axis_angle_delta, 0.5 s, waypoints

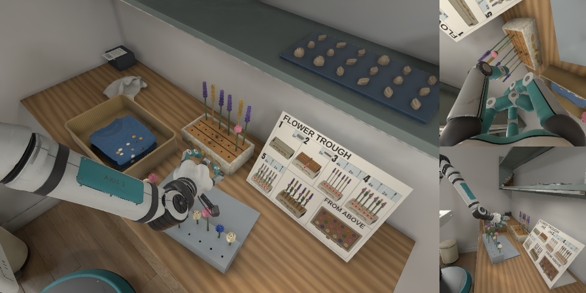R 676 -156 232, 78 40 -48, -44 90 5, 43, tips 0 -25 146, -11 3 116, 19 26 147, -19 26 146, 21 7 90. Base. Camera 379 -506 847, 46 46 -76, 72 -69 2

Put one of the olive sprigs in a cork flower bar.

position: -14.8 -3.0 -0.2; rotation: 0.71 -0.52 0.47 8.2; gripper: 4.4; thumb: 0.0 0.0 0.1; index: -0.2 0.1 -0.4; middle: 0.0 0.0 0.0; ring: 0.0 0.0 0.0; little: -0.1 0.0 0.3
base: 0.0 0.0 0.0
